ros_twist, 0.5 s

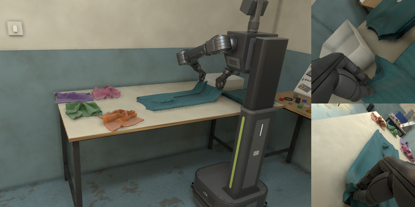R 291 -32 91, 0 0 -100, -3 100 0, 2, tips 12 27 105, 17 42 105, 4 43 105, -11 39 102, -24 40 92. L 518 -20 90, 0 0 -100, -3 100 0, 3, tips 13 -28 105, 19 -43 106, 5 -43 106, -11 -39 103, -24 -40 92. Base. Camera -1152 1272 658, 83 -43 -36, -44 -89 6

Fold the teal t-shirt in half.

right_twist: {linear: {x: -0.011, y: 0.073, z: 0.126}, angular: {x: -0.19, y: 0.01, z: 0.01}}
right_gripper: {position: 0.000}
right_thumb: {thumb_x: 0.000, thumb_y: 0.000, thumb_z: 0.000}
right_index: {index_x: 0.000, index_y: 0.000, index_z: 0.000}
right_middle: {middle_x: 0.000, middle_y: 0.000, middle_z: 0.000}
right_ring: {ring_x: 0.000, ring_y: 0.000, ring_z: 0.000}
right_little: {little_x: 0.000, little_y: 0.000, little_z: 0.000}
left_twist: {linear: {x: 0.005, y: 0.073, z: 0.128}, angular: {x: -0.19, y: -0.01, z: 0.00}}
left_gripper: {position: 0.000}
left_thumb: {thumb_x: 0.000, thumb_y: 0.000, thumb_z: 0.000}
left_index: {index_x: 0.000, index_y: 0.000, index_z: 0.000}
left_middle: {middle_x: 0.000, middle_y: 0.000, middle_z: 0.000}
left_ring: {ring_x: 0.000, ring_y: 0.000, ring_z: 0.000}
left_little: {little_x: 0.000, little_y: 0.000, little_z: 0.000}
cmd_vel: {linear: {x: 0.000, y: 0.000}, angular: {z: 0.000}}
